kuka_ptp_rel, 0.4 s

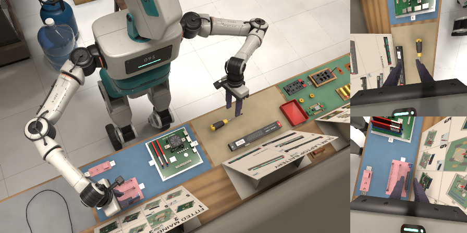R joints 83 52 -81 72 -79 83 -73, 558 -309 114, 5 31 -95, 100 3 6, 32. L joints 75 70 -62 130 -104 95 -28, 422 297 178, 34 5 -94, -94 -9 -34, 50. Torso joints 350. Base. Camera 770 -302 1335, -34 27 -90, 46 89 9

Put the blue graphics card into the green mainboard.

R: PTP_REL {A1 -0.95, A2 -1.26, A3 0.24, A4 -4.49, A5 2.01, A6 0.82, A7 -0.59}
